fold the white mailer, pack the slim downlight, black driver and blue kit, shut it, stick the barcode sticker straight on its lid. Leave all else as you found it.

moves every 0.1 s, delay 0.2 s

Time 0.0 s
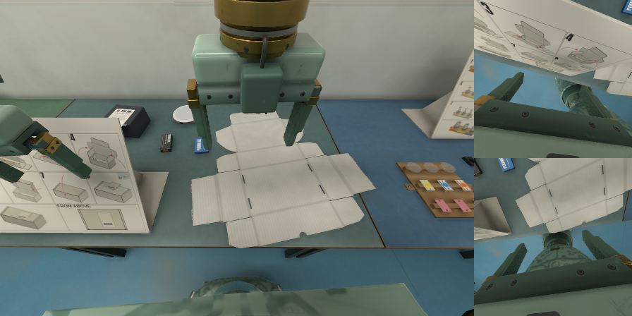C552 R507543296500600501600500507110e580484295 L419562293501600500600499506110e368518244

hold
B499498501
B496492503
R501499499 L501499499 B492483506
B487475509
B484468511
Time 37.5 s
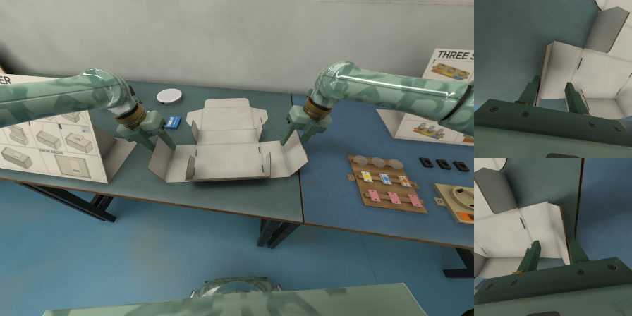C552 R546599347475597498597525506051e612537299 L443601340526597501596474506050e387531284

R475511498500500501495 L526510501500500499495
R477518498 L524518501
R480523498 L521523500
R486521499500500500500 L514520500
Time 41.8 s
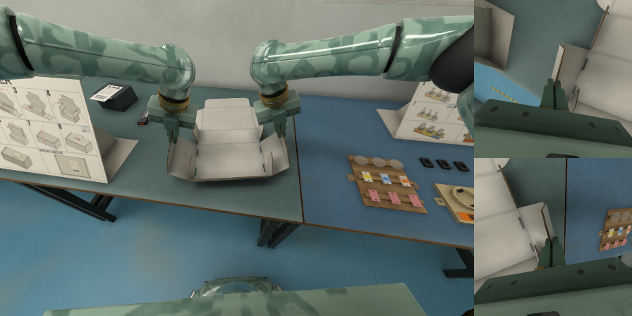C552 R536588347532595501595468506002e581519312 L452590340469595498595531506002e417512300

R518512500500500514500 L483511499501500486500
R514509500499500514500 L486509499501500486500
R508499500499501509500 L493500499501500491500
R502487500 L498490499500501497500
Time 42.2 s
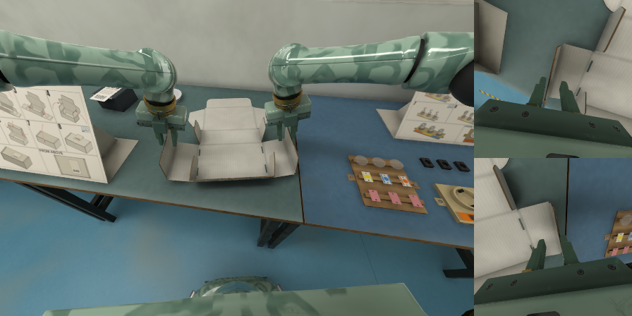C552 R542591347518598501598482506030e593524309 L447594340482598499598518506030e406517296

R499480499500500501500 L500484499499508499500
R499479499500500501517 L500483499499515499526
R495481499500500501500 L501483500498518499500
R490484498500500501532 L502484502498519499535
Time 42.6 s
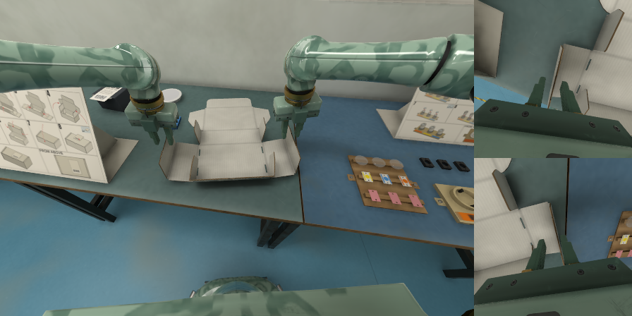C552 R543588347510599500599490506030e598523307 L445591340490600499600510501030e400517293

R485491497500500501500 L504487506498519498500
R481497496500500501517 L506491509499519498526
R480501496500500501500 L508496511499519498500
R480502496500500502500 L509499512498519499500
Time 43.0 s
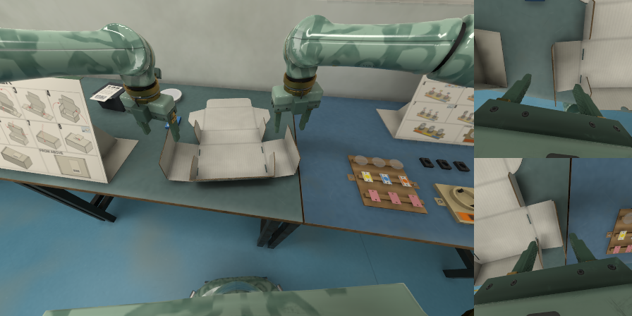C552 R540581346508600500599492506063e596520307 L446585341493600499596507474082e400517292

R480502496 L509501513498519499500
R480501496 L509501513499519498500
R480501496500500501500 L509501512499519498500
R480502496500500502500 L509501512499519498500
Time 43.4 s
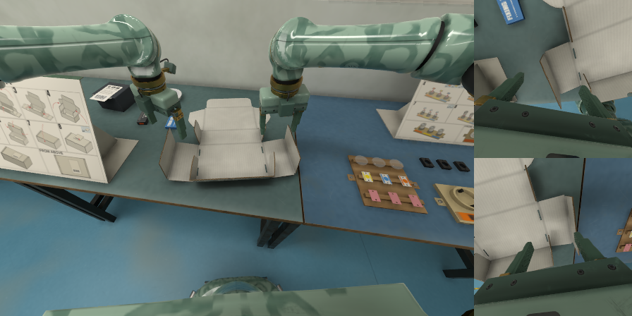C552 R531582345507600500600493506080e590520309 L449584347495600498585503447109e404520296

R481502495 L510501513499518498500
R481502495500500502500 L509501513499518498500
R480501496 L508501512499519498500
R480501496 L509501512500519498500
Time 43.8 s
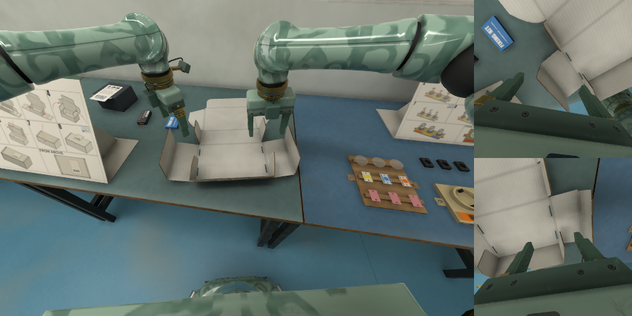C552 R522583343505600500600495506080e584520311 L453585352498600497567499426109e409524299

R480501496500500502500 L509502512500519499500
R480502496 L509501513499519499500
R480502496 L510501512499518498500
R481502496500500501500 L509501512499518498500
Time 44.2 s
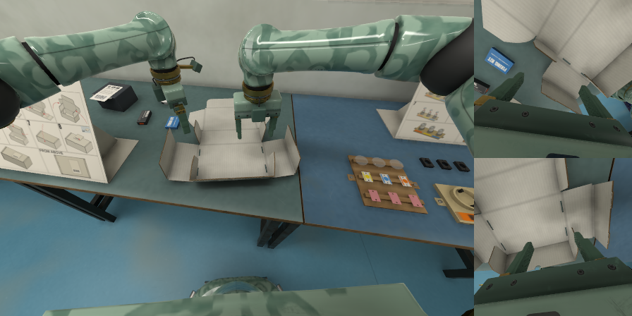C552 R514584341503600500600497506080e579520313 L457585358499600496543496410109e415528302

R480502495500500502500 L508501512499519498500
R482501496 L509501512500518499500
R489500497501500501500 L506501507500511499500
R496500498
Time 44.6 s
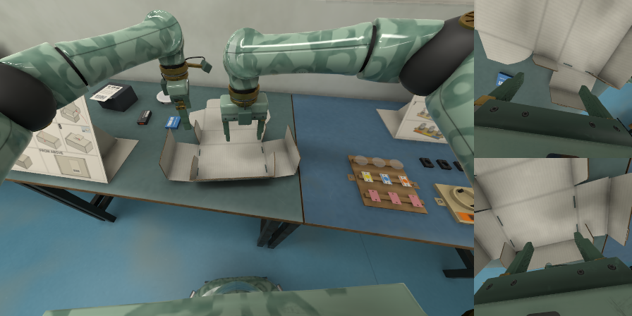C552 R505585340501600499600499506080e572521314 L460586363501600493516493402109e424531306

hold
hold
R502514499 L502507501
R504528499 L504515501
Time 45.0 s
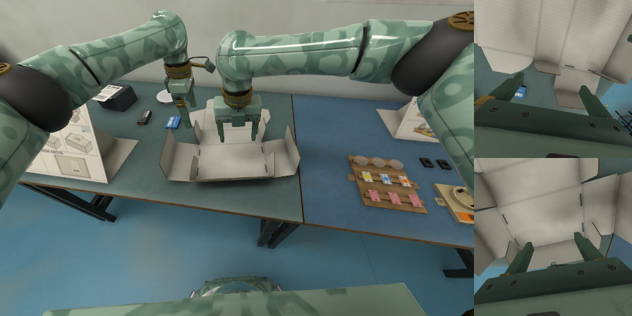C552 R502585339500600500600500506080e570521314 L462587365501600492506492400109e427532306

R504535499 L504520501501500501500
R502536499 L503520501
R500535499 L501519500
R500534499 L500519500
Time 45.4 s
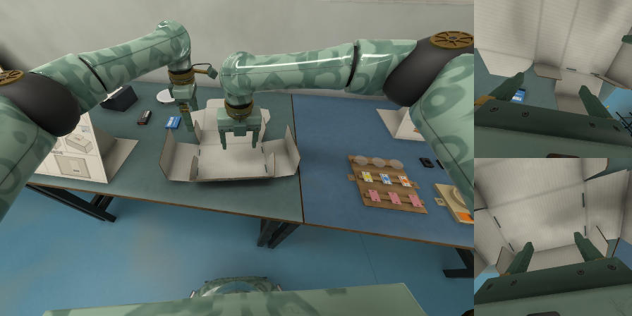C552 R503595339500600500600500506080e571527315 L463592366500600493506493400109e429535307

R500529499 L500520500
R500522499 L501519500500501500500e502507499
R500515499 L500515500
R500511499500499500500 L500510500
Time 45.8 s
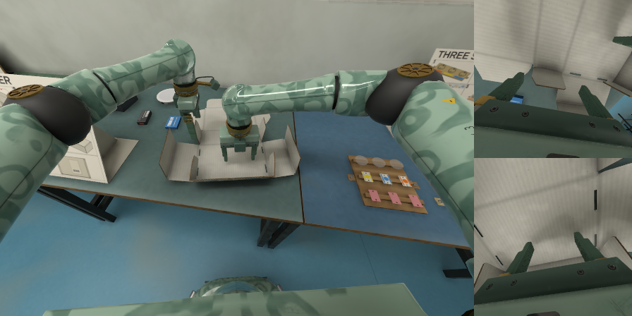C552 R503610339500600500600500506080e570537315 L463601366500600493506493400109e430540307

L500505499501500500500
hold
hold
R501506499500500499500
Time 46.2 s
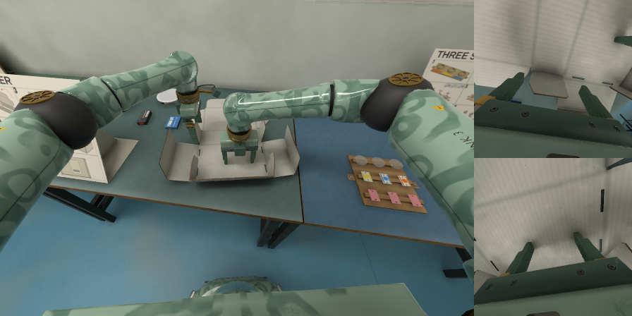C552 R503613339499600500600501506080e569539315 L463606366500600494505494400109e430542307

hold
hold
hold
hold
L500500501
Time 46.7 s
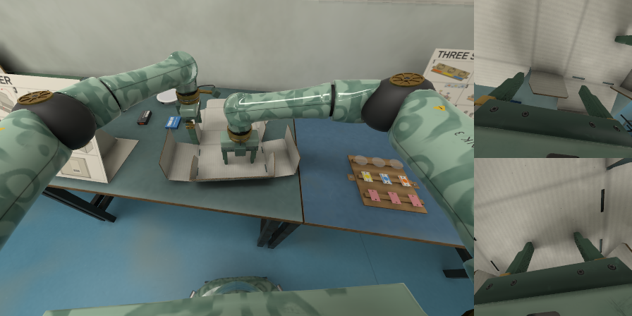C552 R503613339499600500600501506080e570539315 L463606366500600494505494400109e430542307

hold
L500500501
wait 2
L500500495
R500507499 L500499489
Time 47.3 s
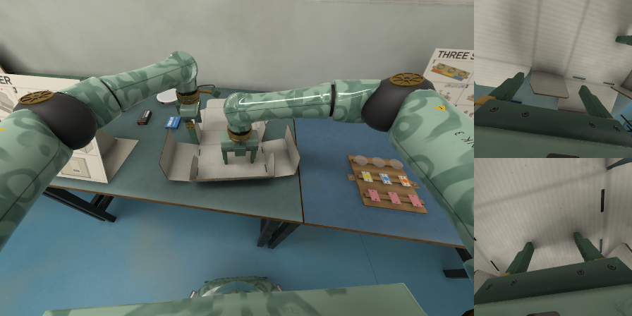C552 R503613339499600500600501506080e570539315 L463606367500600494505494400109e430542307

L500495488
L500491490
L500487489498500500500
L501485485497500500500
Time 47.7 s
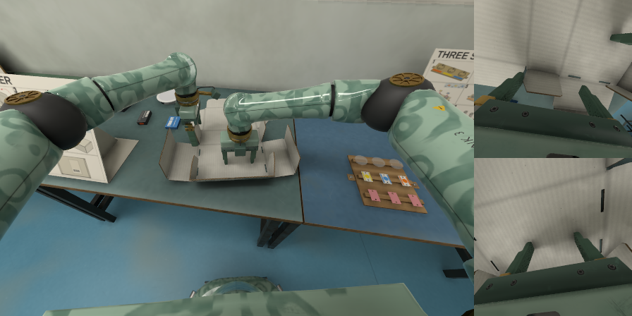C552 R503613339499600500600501506080e570539315 L463605363500600495505495400109e426541306

L502485481496500500500
L502488478496500500500
L502491477495501500500
L502494476495501499500
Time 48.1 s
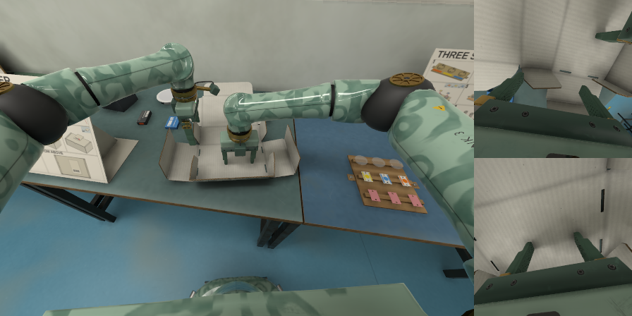C552 R503613339499600500600501506080e570539315 L464598358500600493506493400110e421537305

L502496477494500500500
L501499477493500500500
L501501477493500500500
L501504477494500500500
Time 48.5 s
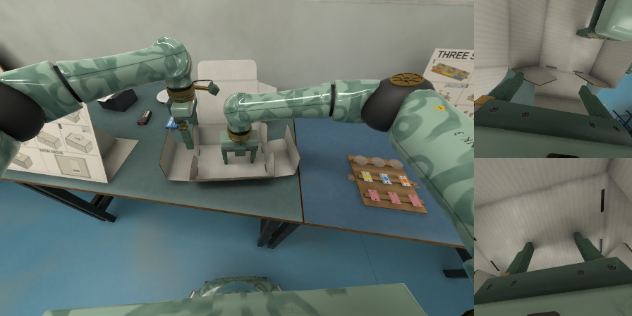C552 R503613339499600500600501506080e570539316 L465594350500600490505490401110e416534304

L501507479
L501508481
L500510484500500499500
L500511488503500500482
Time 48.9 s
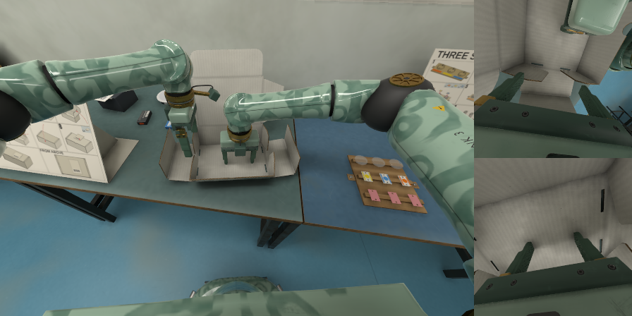C552 R503613339499600501600501506080e570539316 L465593341500599486505486401109e412533302

L499510495504500500500
L499508501503500500472
L499509504503500500500
L499508505504500500487
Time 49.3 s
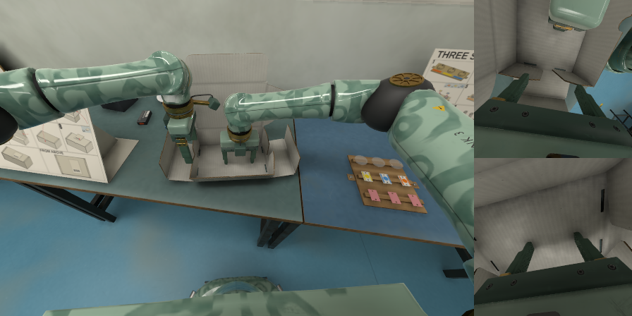C552 R503613339499600501600501506080e570539316 L466595336500600491505491401091e408534300

L499510504506500501500
L499508504507500501500
hold
L499508500501501500500
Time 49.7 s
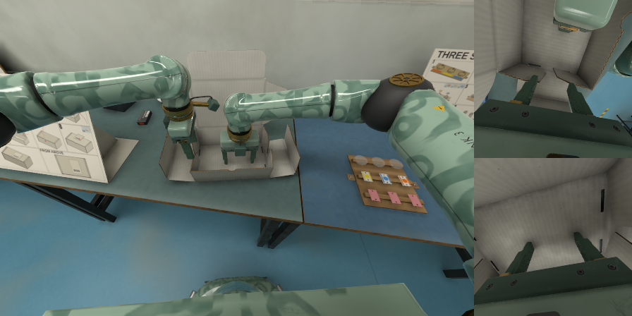C552 R503613339499600501600501506080e570539316 L466596338500600499506499400059e407535300

hold
hold
L499503499498500501500
L499496499497500501517
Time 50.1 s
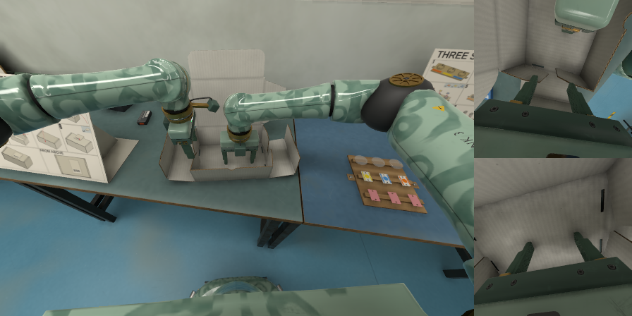C552 R503613339499600501600501506080e570539316 L466597339500600503505503400059e406535299

L499488501497500500500
L499481504497500500528
L499481510497500500500
L499484516497500500516
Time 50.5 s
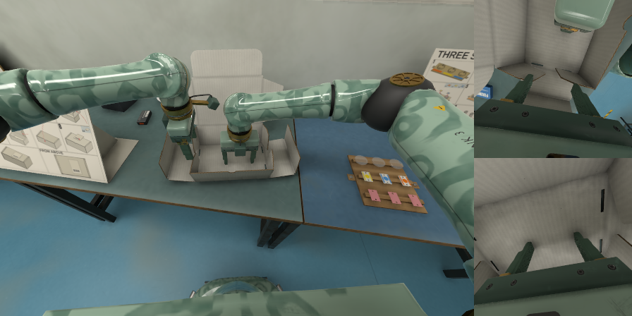C552 R503613339499600500600501506080e570539316 L466594338500600501506501400076e406533299

L498488520497501500500
L498491520
L499495512499500500500
hold
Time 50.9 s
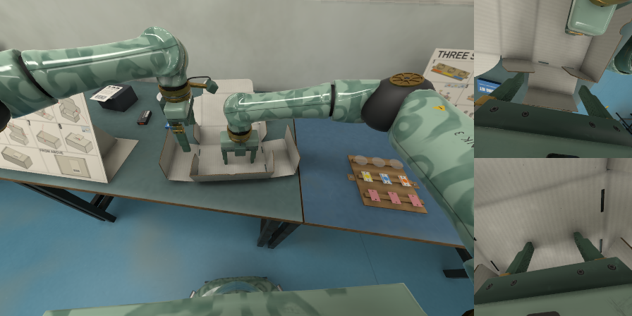C552 R503613339499600500600501506080e570539315 L465587344500600496505496400108e410529301

L499500501
hold
L500501503
L500502515500499500500
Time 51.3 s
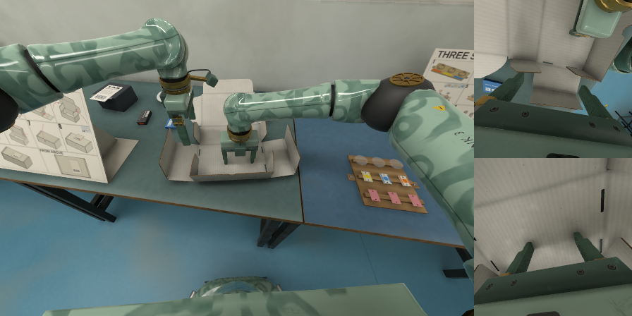C552 R503613339499600500600501506080e570539315 L465585347500600495505495400108e412529302

L501503528499498500500
L502510533499497500500
L502517531499497500500
L501522519499497499500
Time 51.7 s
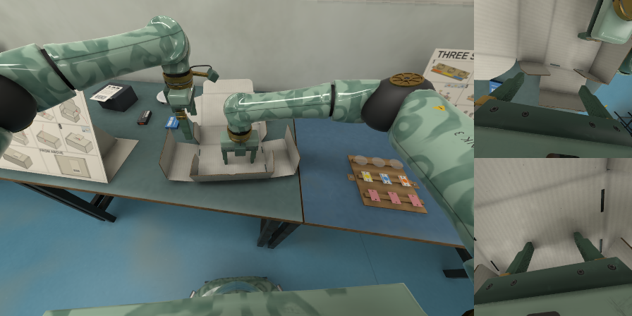C552 R503613339499600500600501506080e570539315 L465586355500600494507494400108e417530304

L500524507500497499500
L499522501500497500500
L500516500500498500500
L501509494
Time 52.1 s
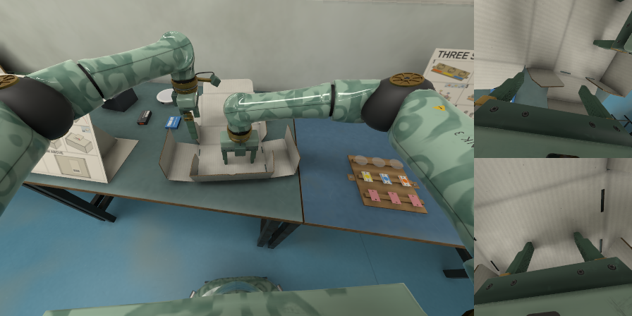C552 R503613339499600500600501506080e570539315 L465596361501600492511492401108e425536306

L500503488499499500500
L499497485
L501494484498500500500
L501495481496500499500e489492497
